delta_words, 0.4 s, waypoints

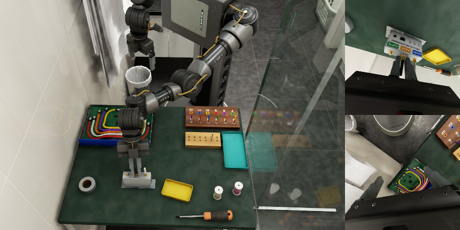R -133 842 988, 0 100 0, 75 0 -66, 110. L -139 986 539, 5 86 -52, 99 1 11, 13. Camera 1077, 0 77 63, 100 0 0

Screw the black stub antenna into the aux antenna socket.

R right 1 L right 2 down 1 near 2 cw 31 close 13
